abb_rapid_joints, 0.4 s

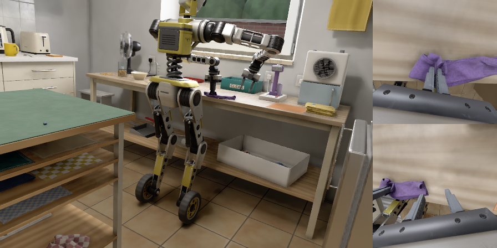R joints 57 77 -79 114 88 -65 18, 350 -298 861, 0 27 -96, 26 -93 -26, 49. L joints 58 4 -92 94 57 -85 84, 313 -79 807, 0 -7 -100, -13 -99 7, 6. Torso joints 438. Base. Camera -1410 -961 1121, 82 51 -28, 55 -83 8
T_ROB_R: MoveAbsJ [56.6,77.4,-78.7,114.0,88.3,-64.7,18.2], vmax, fine, tool0;
T_ROB_R: g_MoveTo 49.4;
T_ROB_L: MoveAbsJ [57.7,4.1,-91.6,94.4,57.4,-84.9,83.8], vmax, fine, tool0;
T_ROB_L: g_MoveTo 5.5;
Set_torso [437.8];
Set_base [0.0,0.0,0.0];

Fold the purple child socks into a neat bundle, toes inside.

T_ROB_L: MoveAbsJ [57.9,3.8,-91.6,94.3,57.6,-85.3,84.0], vmax, fine, tool0;
T_ROB_L: g_MoveTo 2.6;
